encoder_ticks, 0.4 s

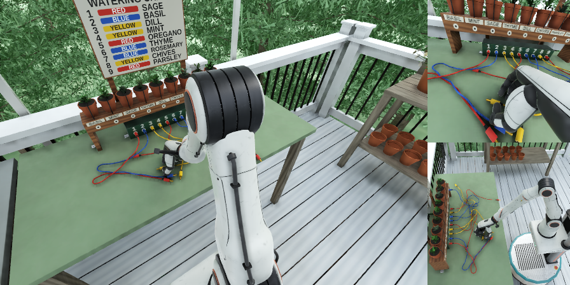R joints 13 20 129 116 22 -106, 623 -13 4, 14 42 -90, 94 -34 -1, 10, tips 25 44 155, 25 89 157, 9 62 105, -14 57 94, -30 56 84. Torso joints 471. Base. Head -33 44. Camera 10 112 721, 61 -39 -69, -54 -84 0
2197,2274,3513,3362,2295,844,10,25,44,155,25,89,157,9,62,105,-14,57,94,-30,56,84,471,0,0,2048,1676,2548

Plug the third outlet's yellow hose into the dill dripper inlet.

2193,2284,3514,3431,2298,782,10,24,45,155,24,89,157,9,62,105,-14,57,94,-30,56,85,471,0,0,2048,1676,2548
